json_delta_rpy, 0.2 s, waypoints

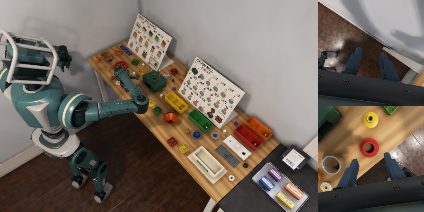R 482 -235 142, 19 -24 -95, -78 -62 0, 54. L 481 395 71, 0 30 -95, 100 -5 -1, 37. Base. Camera -367 -896 1371, 53 29 -79, 48 -88 0

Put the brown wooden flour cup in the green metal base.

{"right": {"position": {"x": -0.2, "y": -0.1, "z": 0.1}}, "left": {"position": {"x": 0.4, "y": 3.5, "z": -3.9}, "rotation": {"roll": 0.1, "pitch": -0.3, "yaw": 3.3}}}
